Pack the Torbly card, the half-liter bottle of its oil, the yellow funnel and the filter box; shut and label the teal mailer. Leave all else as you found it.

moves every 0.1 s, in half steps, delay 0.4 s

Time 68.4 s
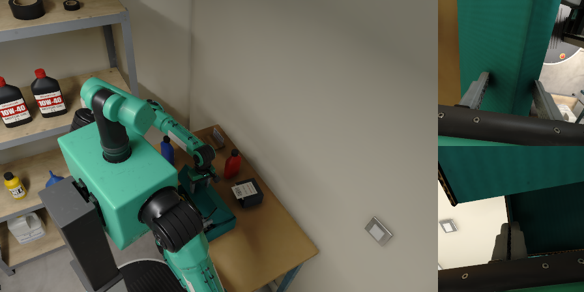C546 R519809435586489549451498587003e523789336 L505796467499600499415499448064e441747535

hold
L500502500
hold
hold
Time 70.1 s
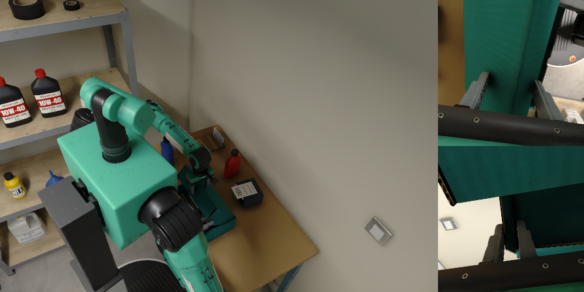C546 R515809432587488548452499588019e517790333 L505798468502600502415503448064e440747535

R509428523476476480500 L481546488521498469500
R518430522478476479500e569468486 L483550487521500469500
R530434519479476478500 L484550489521500469500
R539442518478476476500 L485550491521500469500
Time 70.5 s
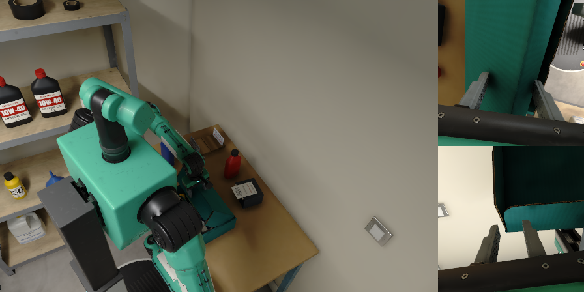C546 R507798432583485555447514584034e519789330 L502803465516598510417519447064e437751533

R549452515478478476500 L489550493520500471500e485534479
R555460513480478475500 L489548493518500475500e487530480
R559470513480476475500 L491532494504500495500e495514491
R562480514480478475500 L491514494487500517500e500494504
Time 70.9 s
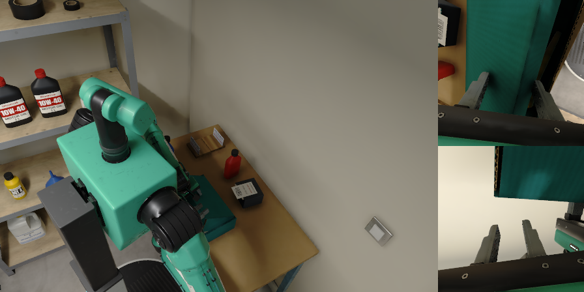C546 R512784437569484571437536569034e534781326 L498812463538589525425545451064e432759530

R565490514479478473500 L492502495478500530500
R564498517479478473500 L491502494479500534500
R559506520477478474500 L490502495479500534500
R554514523478480476500 L489504493478502532517
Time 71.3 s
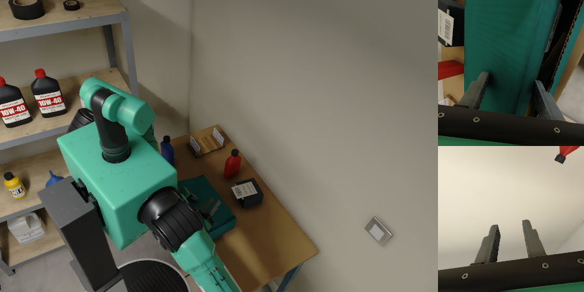C546 R524777440554485583436557551034e550766320 L496820462547583531431556455065e431762528

R549522526478478476500 L481512488478500530500
R547532530478478476500 L476522484480500529500
R539538533478478476500 L477536486484500524500
R531542535478478476500 L486542492487500517500
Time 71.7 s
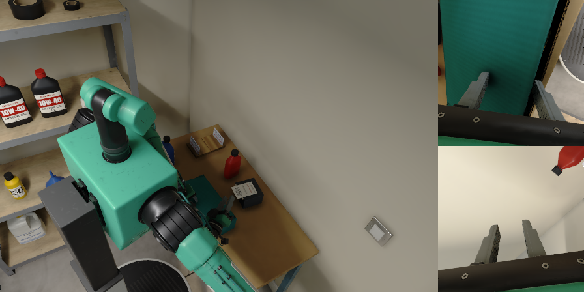C546 R538777444537491592442575531034e561751317 L495820461526595518421532448068e432759530

R524546535478478476500e524486528 L491530496
R519550535478476476500 L495510499498500504500
R516552535480476475500
R514554534480476475500
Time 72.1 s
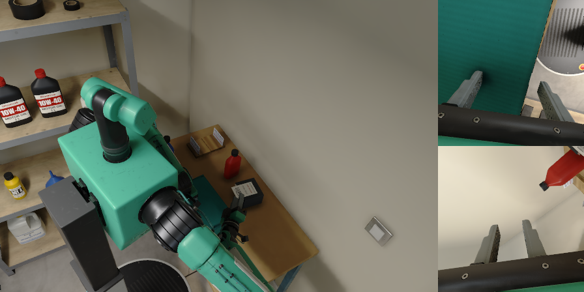C546 R547785450521500598453588510034e566745318 L492826458509599506417510446082e431761529

R511554533480474475500
R508554533481474476500
R506554529482472478500
R503556528482472478500
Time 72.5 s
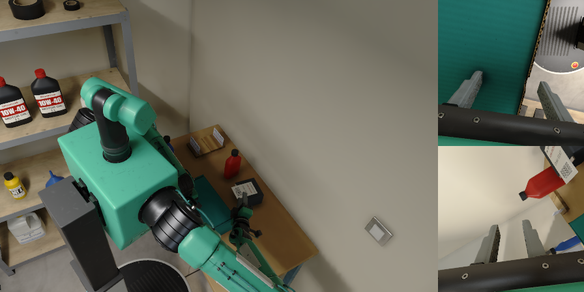C546 R552796457506512599469595490034e569745325 L491828458506600504416507446082e431761528

R506556529484470477500
R503556528487470480500
R504552526490476483500
R501546521493482488500
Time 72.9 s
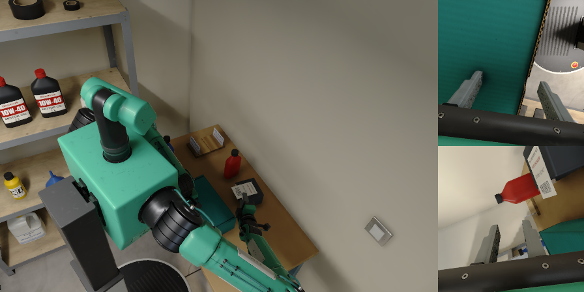C546 R554807464489526596489596473034e574743336 L491828458506600504416507446082e431761528

R499528510496490493500 L497500499
R498508504498496497500
hold
hold
